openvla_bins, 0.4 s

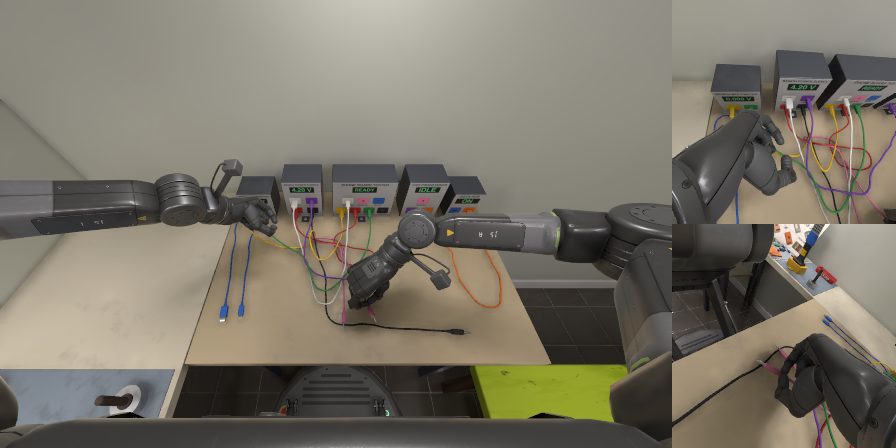R 70 186 559, 2 72 69, -92 27 -27, 0, tips 18 38 107, 19 53 109, 7 45 63, -10 43 56, -22 42 51. L -146 9 591, 66 58 48, 16 52 -84, 8, tips 18 -30 107, 18 -64 108, 7 -43 74, -10 -40 66, -21 -39 59. Base. Head 0 50. Camera 1385, 0 -61 -79

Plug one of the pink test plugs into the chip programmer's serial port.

128 128 128 128 128 128 0 128 128 128 128 128 128 128 128 128 128 128 128 128 128 128 128 128 128 128 128 128 21 128 128 128 128 128 128 128 128 128 128 128 128 128 128 128 128 128 128 128 128
